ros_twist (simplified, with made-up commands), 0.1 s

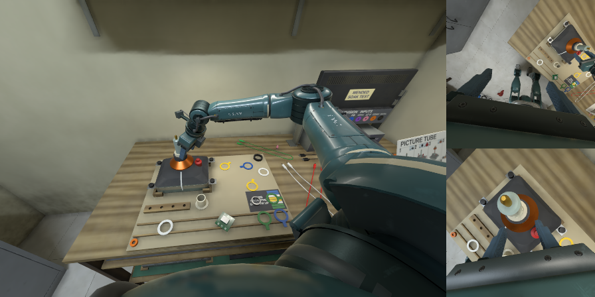R 571 -193 192, 37 21 -91, 51 -86 1, 57. L 500 182 564, 0 0 -100, 0 -100 0, 110. Base. Head -34 39. Camera 100 -48 583, 64 -44 -62, -57 -82 0

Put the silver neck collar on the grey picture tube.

right_twist: {linear: {x: -0.184, y: -0.117, z: -0.064}, angular: {x: -0.07, y: 0.25, z: 0.00}}
right_gripper: {position: 0.053}
left_twist: {linear: {x: 0.000, y: 0.000, z: 0.000}, angular: {x: 0.00, y: 0.00, z: 0.00}}
left_gripper: {position: 0.110}
cmd_vel: {linear: {x: 0.000, y: 0.000}, angular: {z: 0.00}}
head: {pan: 0.00, tilt: 0.00}
